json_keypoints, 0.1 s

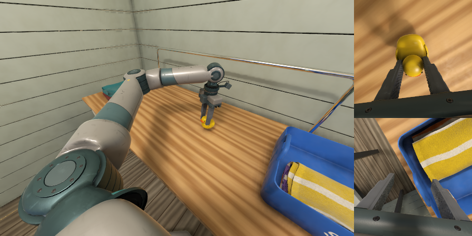R 539 -445 242, 0 0 -100, 60 80 0, 80. L 607 284 82, -1 0 -100, -45 -89 0, 42. Base. Head 42 38. Camera 119 57 499, 58 53 -62, 67 -74 0
{"right": {"points": [538.9, -444.8, 362.4, 509.3, -485.0, 242.4, 568.8, -404.7, 242.5]}, "left": {"points": [607.6, 283.5, 201.6, 592.8, 256.4, 81.5, 620.9, 311.6, 81.6]}, "base": [0.0, 0.0, 0.000], "head": [0.732, 0.662]}

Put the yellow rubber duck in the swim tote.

{"right": {"points": [538.9, -444.5, 362.8, 509.4, -484.8, 242.8, 568.8, -404.5, 242.8]}, "left": {"points": [622.6, 250.8, 204.7, 609.4, 225.5, 84.7, 635.3, 276.3, 84.7]}, "base": [0.0, 0.1, 0.000]}
